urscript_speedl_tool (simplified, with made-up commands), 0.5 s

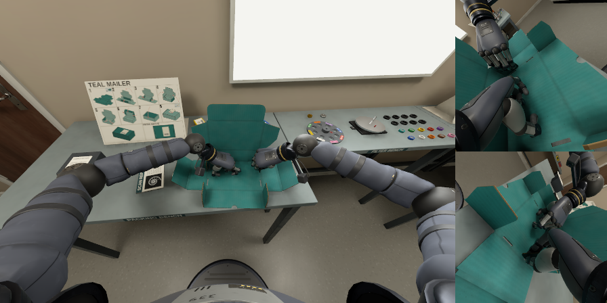R 142 534 389, -2 94 34, -100 0 -5, 0, tips 13 41 124, 17 53 125, 5 52 126, -13 50 121, -27 49 109. L -7 563 371, 0 100 2, -100 0 -7, 29, tips 16 -16 107, 16 -78 107, 6 -43 74, -10 -40 66, -21 -39 60. Base. Head 0 48. Camera 1412, 0 74 67, 100 0 0

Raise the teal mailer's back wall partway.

right: speedl(in_tool([0.001, 0.001, -0.001, 0.00, 0.00, 0.00]), a=5)
right: rq_move(255)
right: set_thumb([-0.007, -0.029, 0.022])
right: set_index([0.000, 0.008, 0.005])
right: set_middle([0.000, 0.007, 0.002])
right: set_ring([-0.002, 0.007, 0.003])
right: set_little([-0.002, 0.002, 0.001])
left: speedl(in_tool([0.000, 0.000, 0.000, 0.00, 0.00, 0.00]), a=5)
left: rq_move(170)
left: set_thumb([-0.002, 0.001, 0.000])
left: set_index([0.000, 0.000, 0.000])
left: set_middle([0.000, 0.000, 0.000])
left: set_ring([0.000, 0.000, 0.000])
left: set_little([0.000, 0.000, 0.000])
set_base([0.000, 0.000, 0.000])
set_head([0.00, 0.00])
